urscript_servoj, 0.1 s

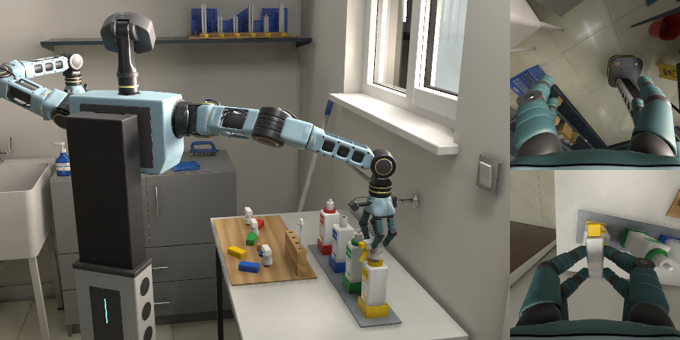R joints 77 121 -110 51 -63 71 65, 2 -774 229, 0 0 -100, 78 63 0, 16, tips 19 -16 130, 19 16 131, -19 17 130, -19 -15 130. L joints 28 112 -14 118 115 -95 111, 340 409 436, 0 0 -100, 0 -100 0, 112, tips 19 66 131, 19 -66 131, -19 -66 131, -19 66 131. Torso joints 833. Base. Camera -1424 -888 840, 91 30 -28, 31 -95 0
servoj([1.3404, 2.1092, -1.9248, 0.8891, -1.1070, 1.2318, 1.1406]) # right
rq_move(218) # right
set_thumb([0.019, -0.016, 0.130]) # right
set_index([0.019, 0.016, 0.131]) # right
set_middle([-0.019, 0.017, 0.130]) # right
set_ring([-0.019, -0.015, 0.130]) # right
servoj([0.4971, 1.9503, -0.2411, 2.0546, 1.9991, -1.6576, 1.9336]) # left
rq_move(0) # left
set_thumb([0.019, 0.066, 0.131]) # left
set_index([0.019, -0.066, 0.131]) # left
set_middle([-0.019, -0.066, 0.131]) # left
set_ring([-0.019, 0.066, 0.131]) # left
set_torso([0.833])
set_base([0.000, 0.000, 0.0000])

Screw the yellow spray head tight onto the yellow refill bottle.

servoj([1.3191, 2.1031, -1.9328, 0.8879, -1.0795, 1.2208, 1.3271]) # right
rq_move(249) # right
set_thumb([0.019, -0.017, 0.130]) # right
set_index([0.019, 0.015, 0.131]) # right
set_middle([-0.019, 0.017, 0.131]) # right
set_ring([-0.019, -0.015, 0.129]) # right
servoj([0.4958, 1.9501, -0.2394, 2.0545, 1.9991, -1.6579, 1.9342]) # left
